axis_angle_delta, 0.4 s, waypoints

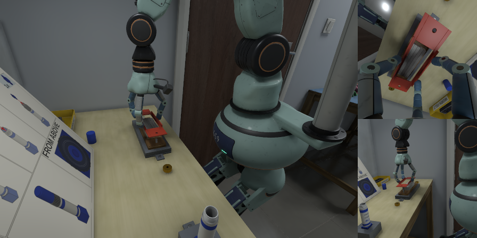R 315 -30 84, 0 1 -100, 99 16 0, 70, tips 0 -46 147, 35 21 146, -35 22 146. Base. Camera 360 469 337, -27 -85 -45, -96 27 7

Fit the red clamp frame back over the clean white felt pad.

position: -0.4 -0.9 -1.3; rotation: -0.91 0.41 0.01 0.5; gripper: 5.5; thumb: 0.0 0.7 -0.1; index: -0.1 -0.5 0.0; middle: 0.1 -0.6 0.0
base: 0.0 0.0 0.0
